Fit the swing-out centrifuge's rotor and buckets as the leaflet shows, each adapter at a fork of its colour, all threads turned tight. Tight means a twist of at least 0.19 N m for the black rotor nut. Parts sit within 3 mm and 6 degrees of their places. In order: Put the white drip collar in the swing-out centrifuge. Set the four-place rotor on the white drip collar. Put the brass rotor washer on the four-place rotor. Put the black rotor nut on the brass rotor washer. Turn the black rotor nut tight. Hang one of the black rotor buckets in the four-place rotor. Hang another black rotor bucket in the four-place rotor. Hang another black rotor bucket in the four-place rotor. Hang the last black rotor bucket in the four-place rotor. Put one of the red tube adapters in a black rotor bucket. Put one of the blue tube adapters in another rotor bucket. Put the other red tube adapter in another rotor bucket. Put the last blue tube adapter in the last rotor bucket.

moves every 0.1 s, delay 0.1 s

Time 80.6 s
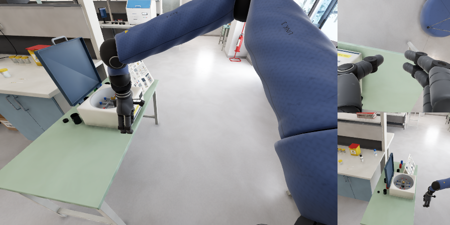C540 R451624366495600501498501400043t500466676i515532678m485532678e557499372 E489540

B476523480
B479519483
B483516486
B486513489
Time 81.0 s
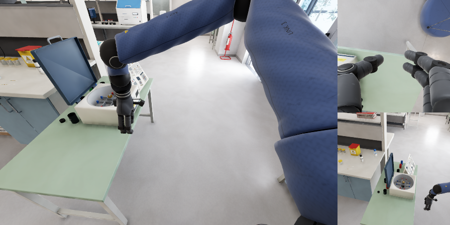C540 R451624366495600501498501400043t500466676i515532678m485532678e557499371 E489540

B490509492
B494506495
hold
B500504499
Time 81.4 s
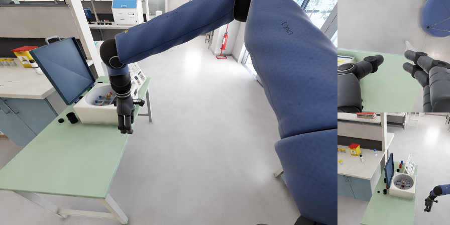C540 R451624366495600501498501400043t500466676i515532678m485532678e557499370 E489540

B501509500
B502516500
B503524500
B504532500
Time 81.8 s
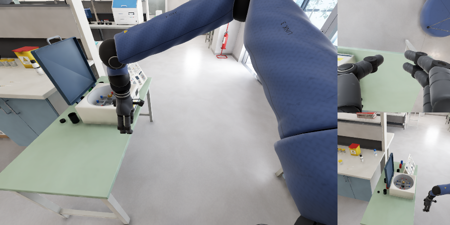C541 R450623365494600501498500400043t500466676i515532678m485532678e557499369 E489540

B505538499
B506544499
B507550500
B507555499
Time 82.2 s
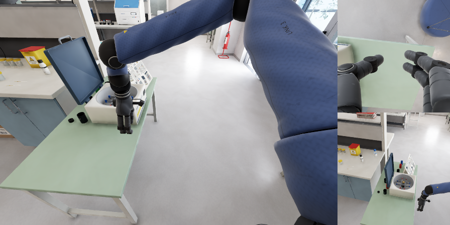C541 R450623365495600501498501400043t500466676i515532678m485532678e559499369 E489540

B507559499
B508563500
B509566499
B509569499
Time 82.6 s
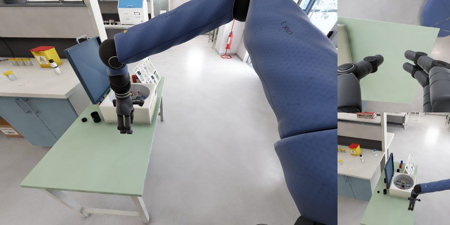C541 R450623365495600501498501400043t500466676i515532678m485532678e560499369 E489540

B509571499
B509571499
B509571499
B509570500
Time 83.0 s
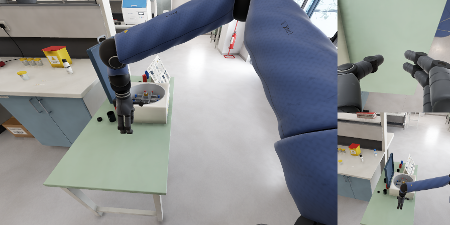C541 R450624365495600501498501400043t500466676i515532678m485532678e561499369 E489540

B508569500
B508566499
B508563499
B508559499
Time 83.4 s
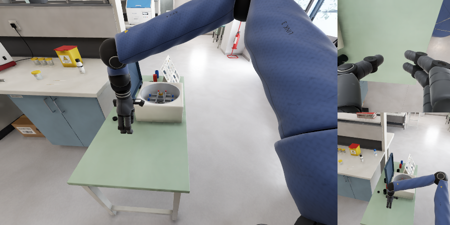C541 R451623365495600501498501400043t500466676i515532678m485532678e561499369 E489540

B507554499
B506549500
B505543500
B505537499
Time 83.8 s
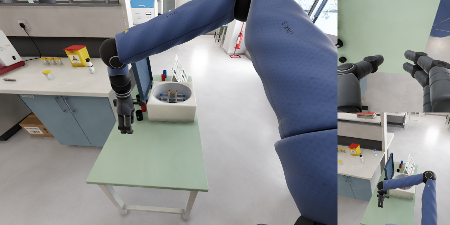C541 R451624365495600501498501400043t500466676i515532678m485532678e560499369 E489540

B504530499
B503523500
B502516500
B501509500
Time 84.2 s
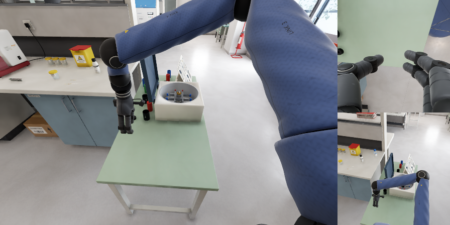C541 R451624365495600501498501400043t500466676i515532678m485532678e559499369 E489540

hold
hold
hold
hold
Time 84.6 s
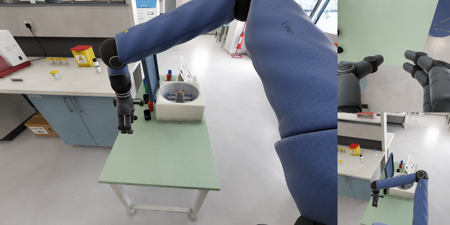C541 R451623365495600501498501400043t500466676i515532678m485532678e557499369 E489540

hold
hold
hold
hold
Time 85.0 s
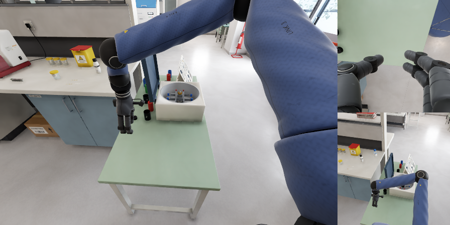C541 R450624365495600501498501400043t500466676i515532678m485532678e557499369 E489540

R497503507500498500500
R495507516501497499500
R493512526501495499500
R491515533502493499500
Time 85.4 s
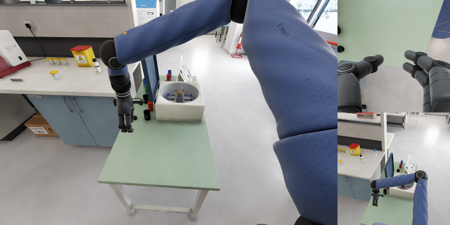C541 R449626371495600501501501400043t500466676i515532678m485532678e555500370 E489540

R490518539502491499500e483511504
R489518543502490499500e479510503
R489518545502488499500
R490519545502487499500
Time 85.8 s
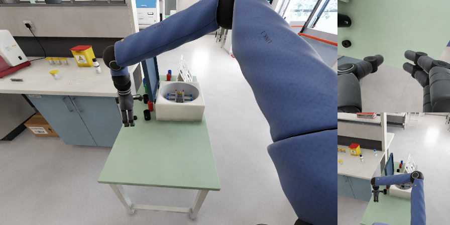C541 R445634389497600502515502401044t500466676i515532678m485532678e548505371 E489540

R491520545501486499500
R490520545500485499500e473516502
R491521544500486499500e471518502
R491522543501487500500e471520502
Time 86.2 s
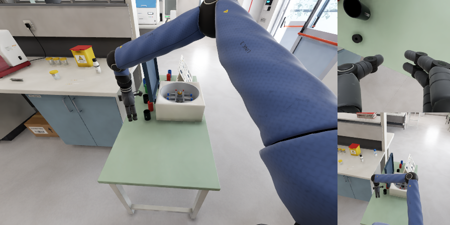C541 R441643409498600500536500407044t500466676i515532678m485532678e538511372 E489540

R491523543501488500500
R490524542501489500500
R491525542502489500500e471540504
R491526541502490500500e471549504
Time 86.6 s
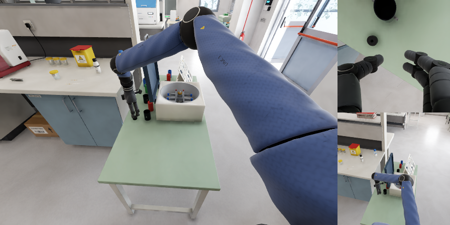C541 R437654428499600499552500415044t500466676i515532678m485532678e525520372 E489540

R492526536501491499500e468548500
R493523531501491499500e468545497
R494518522502493500500e476538497
R496514512502495500500e483532497
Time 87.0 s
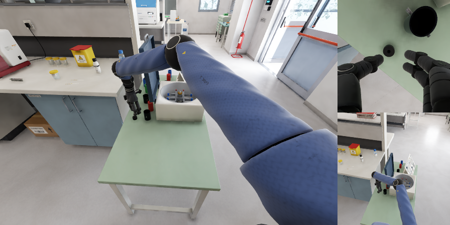C541 R434665443500600499564499423044t500466676i515532678m485532678e512539372 E489540

R498507505e488520497
R500502500501499500500e493510498
R500498499e496505499
Re495507498
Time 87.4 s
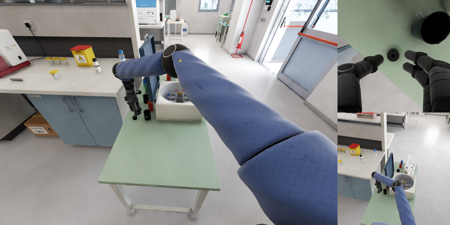C541 R433669446500600500566500425044t500466676i515532678m485532678e509546372 E489540

hold
hold
R497507497
R494515496
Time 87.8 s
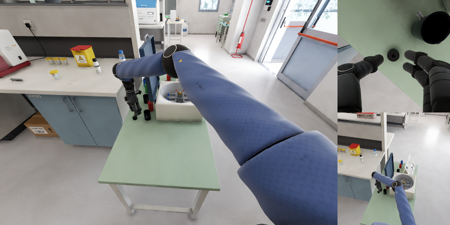C541 R433669446500600500566500425044t500466676i515532678m485532678e509546372 E489540

R494521496500500499500
R497521497e486527496
R498519497e492528498
R500515498e494522497
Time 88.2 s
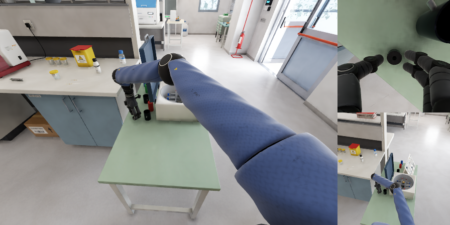C541 R431678445500600499566499425044t500466676i515532678m485532678e506553371 E489540

R501508498e493514498
R500500499
hold
hold
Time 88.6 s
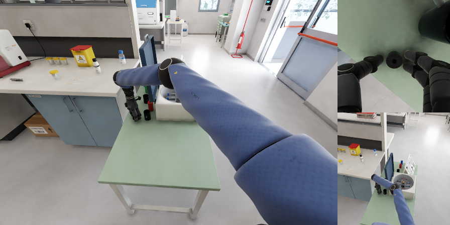C541 R431681445500600500566500425044t500466676i515532678m485532678e505558371 E489540

Rt500504500i500496500m500496500
Ri500495500
Rt500504500m500495500
Rt500504500i500495500m500496500
Rt500504500i500495500m500496500
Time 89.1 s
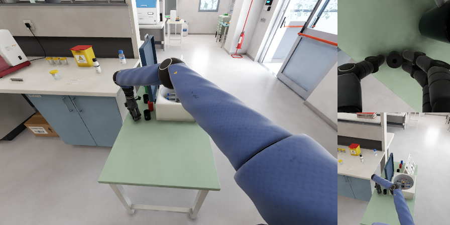C541 R431681445500600500566500425037t500469676i515528678m485529678e505558371 E489540

Rt500504500m500496500
Rt500504500i500495500m500496500
Rt500504500i500495500m500496500
Rt500499500i500501500m500496500
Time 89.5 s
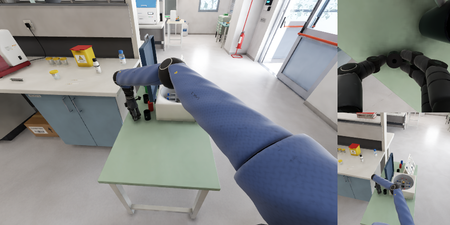C541 R431681445500600500566500425029t500473676i515524678m485525678e505557371 E489540

Rt500499500i500501500m500499500
Rt500506498i500496498m500497499
Rt500512497i500491498m500494498
R500499498t500516495i500488496m500490497
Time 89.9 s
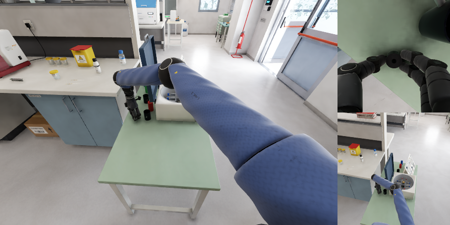C541 R431681445500600500566500425028t500472676i515523678m485523678e505557371 E489540

R500496498
R500492498i500488496m500489496
R500486498m500489497
R500483498
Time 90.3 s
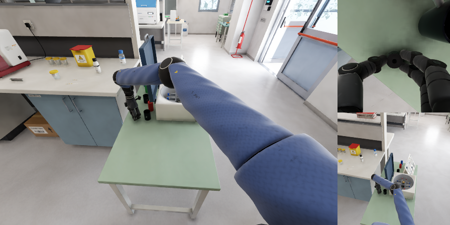C541 R431680445500600500566500425025t500475676i515522678m485523678e506556371 E489540

R500482499
R500485499
R500491499
hold
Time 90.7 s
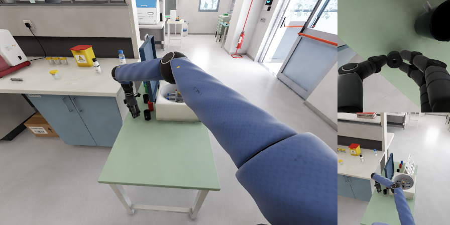C541 R431673445500600500566500425025t500475676i515522678m485522678e507552372 E489540

hold
hold
R500498498
R500497498
R500490498
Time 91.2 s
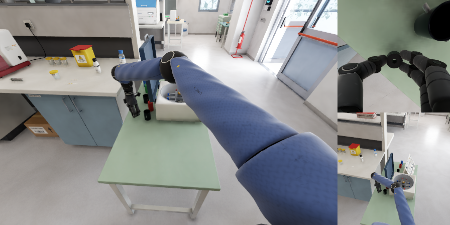C541 R431673445500600500566500425025t500475676i515522678m485522678e507551371 E489540

R501482496500499500500
R503478487501498500500
R507478475501497500500
R512479465501496500500
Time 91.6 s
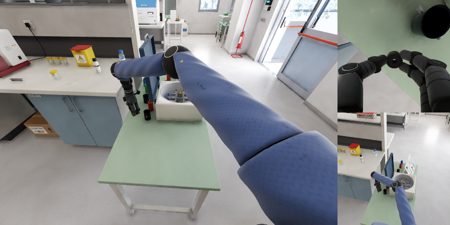C541 R432667443500600501568500426025t500475676i515522678m485522678e512546373 E489540

R516479458501496501500
R521480455500495501500
R526480457500495500500
R530480462500495499500
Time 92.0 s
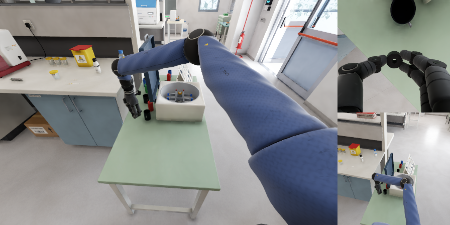C541 R439658426499600504572503431025t500475676i515522678m485522678e532534377 E489540

R535479468499496499500
R541479476499496499500e543481499
R545478485499496499500e543480497
R547479494498496499500e541484496
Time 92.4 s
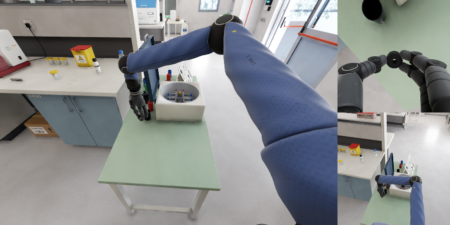C541 R454649413499600505577504436025t500475676i515522678m485522678e552524377 E489540

R548480503498497498500e539488495
R548481511498497498500e536489494
R546482517498497499500e534489493
R543483523498498499500
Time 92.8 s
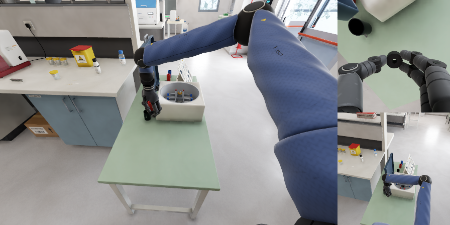C541 R475641414500600504580502440025t500475676i515522678m485522678e570517375 E489540

R541485528
R538488533499498499500
R535490537499498499500
R531493540499499499500
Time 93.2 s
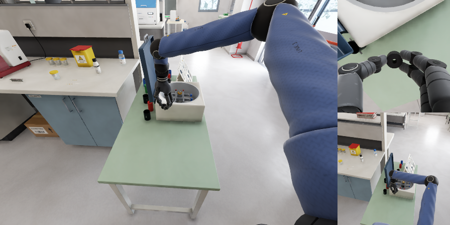C541 R493635426500600502582501443025t500475676i515522678m485522678e582514372 E489540

R527494543500499499500
R525496545500499499500e487504504
R523497546500499499500e482506505
R521499547500499500500e477511507
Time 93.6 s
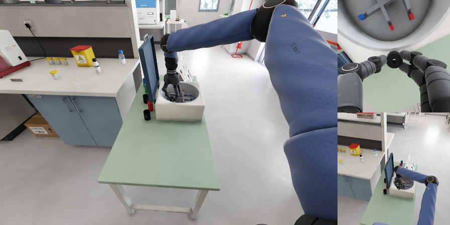C541 R505633445501600500583499444025t500475676i515522678m485522678e581514372 E489540

R518500547500498500500
R516501544
R512503538
R509503529502499500500
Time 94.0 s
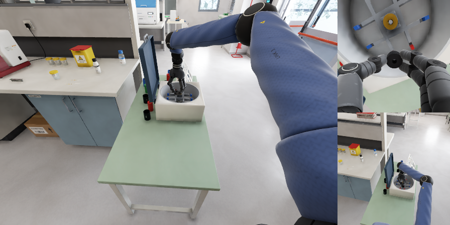C541 R514634466500600498584499446025t500475676i515522678m485522678e570519375 E489540

R506503519
R503501509501499499500
hold
hold
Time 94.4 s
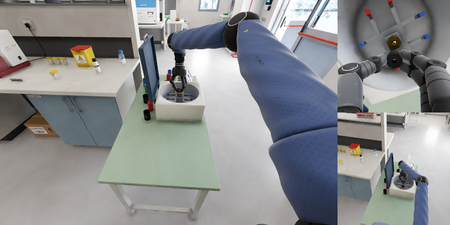C541 R517635476500600498585499447025t500475676i515522678m485522678e562524377 E489540

R500499498
hold
hold
hold
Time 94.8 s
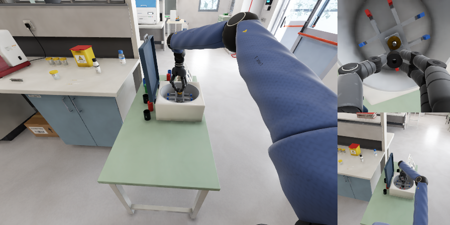C541 R517635476501600499585499447025t500475676i515522678m485522678e562524377 E489540

R498499498
hold
hold
R500498498
hold
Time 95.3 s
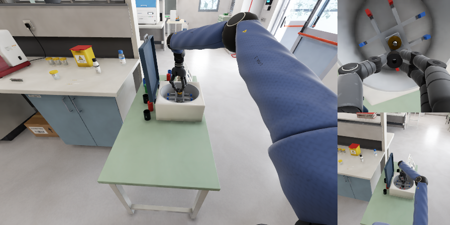C541 R517636476501600499585499447025t500475676i515522678m485522678e562524377 E489540

R501498501
R503499505i500489497m500489496
R505500508
R506501509
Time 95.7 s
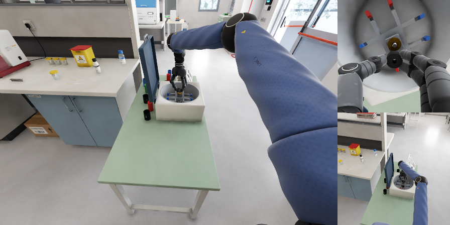C541 R518636477501600499585499447025t500475676i515522678m485522678e561524377 E489540

R506501508
R505502507
R503502504
R501501501
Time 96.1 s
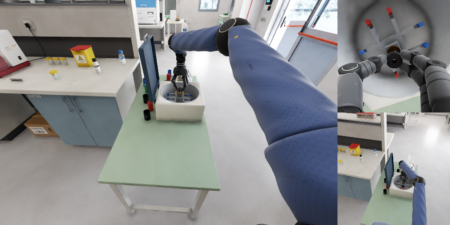C541 R520637481501600499585499447025t500475676i515522678m485522678e557528378 E489540

hold
hold
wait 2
R500501498
R500503498
